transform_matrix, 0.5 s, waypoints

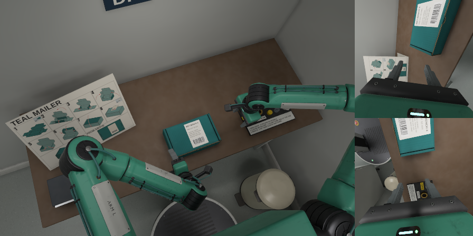R 491 -282 196, 0 0 -100, 100 1 0, 60. L 431 36 171, 77 1 -64, -64 0 -77, 60. Base. Camera 270 161 1163, 30 -19 -94, -36 -93 8
right matrix: -0.013 1.000 0.002 0.491 1.000 0.013 0.004 -0.282 0.004 0.002 -1.000 0.196; gripper: 0.060
left matrix: 0.009 -0.643 0.766 0.431 -1.000 -0.005 0.008 0.036 -0.002 -0.766 -0.643 0.171; gripper: 0.060
base: 0.000 0.000 0.000

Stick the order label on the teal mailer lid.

done
